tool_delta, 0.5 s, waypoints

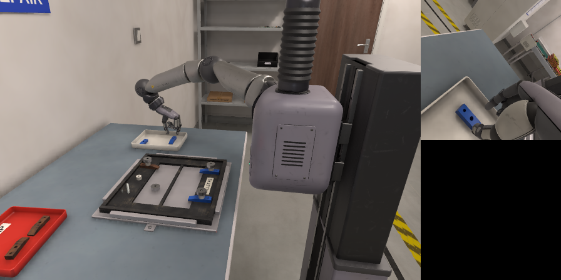R -152 419 1059, 0 100 0, 99 0 -15, 15, tips 12 20 105, 13 59 106, 6 37 62, -8 34 55. Base. Camera 458, 0 40 92, 100 0 0

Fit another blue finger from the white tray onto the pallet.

R504499529500500502501t500500500i500500500m500500501r500500500
